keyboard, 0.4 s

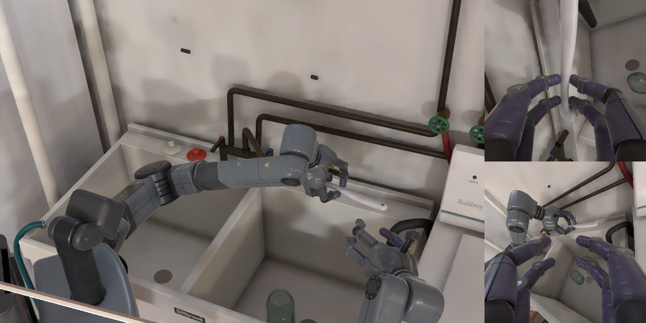R 212 1138 1108, -20 28 94, 86 50 3, 43, tips 22 -33 176, 22 29 176, -22 29 176, -22 -29 176. L 164 1265 1432, 36 86 37, -52 51 -69, 11, tips 22 14 176, 22 -16 176, -22 -16 176, -22 15 175. Camera 1699, -4 63 77, 100 6 0

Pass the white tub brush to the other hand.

R> d7 f17 w28 k2 e8 j14 x6 thumb 0 9 0 L> d6 r16 s42 k4 e7 l6 x11
